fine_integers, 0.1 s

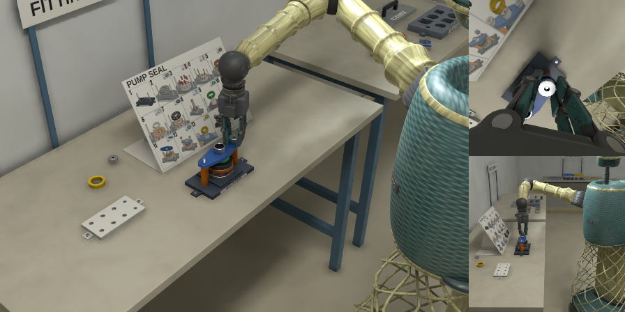R 597 -330 118, -1 0 -100, -97 24 1, 27. Base. Camera 583 1157 1112, 1 -81 -58, -100 -1 0
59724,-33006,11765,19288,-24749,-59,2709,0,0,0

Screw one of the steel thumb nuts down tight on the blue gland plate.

59744,-32972,11823,18447,-25385,-72,1731,30,1,0
